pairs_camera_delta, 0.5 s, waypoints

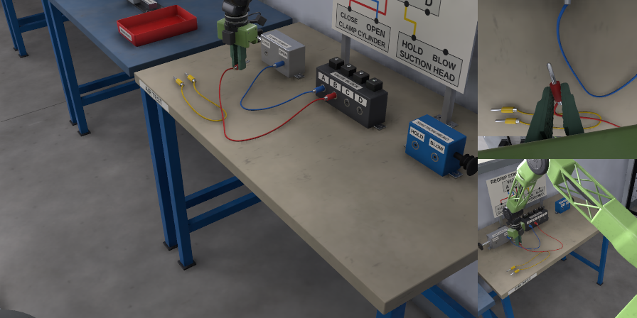R 1 -258 1724, 5 82 57, 73 36 -57, 13. Base. Camera 853, -5 -81 -58

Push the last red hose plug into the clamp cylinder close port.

position x=+15 y=-51 z=+106 rotation rx=+1.0 ry=+12.2 rz=+8.8 grip=-13
